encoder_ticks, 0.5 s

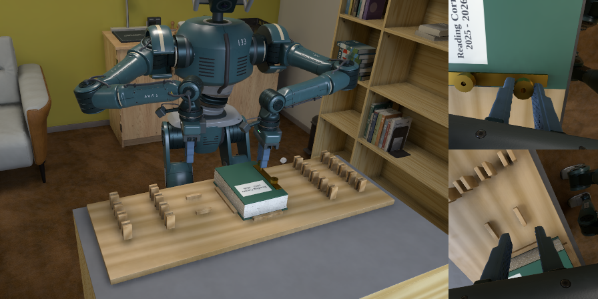R joints 72 48 -68 116 82 -103 163, 407 -194 990, 1 -1 -100, -99 16 -1, 31. L joints 89 26 -98 106 -93 80 166, 406 48 937, 0 -4 -100, -100 8 0, 24. Torso joints 422. Base. Camera 1456 -485 1609, -82 31 -48, 32 94 6
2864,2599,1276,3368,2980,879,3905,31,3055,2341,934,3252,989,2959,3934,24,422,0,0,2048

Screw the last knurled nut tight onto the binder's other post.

2864,2599,1276,3368,2980,879,3905,31,3039,2354,934,3254,980,2936,3923,0,422,0,0,2048
